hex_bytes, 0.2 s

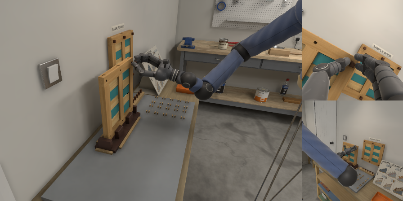R -59 291 953, -94 -22 28, 35 -44 83, 12, tips 0 -18 176, 15 14 177, -15 19 178. Base. Camera 637, 2 46 89, 100 -4 0

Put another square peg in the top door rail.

800800800800800800E068007F2801800819806800800800800800800
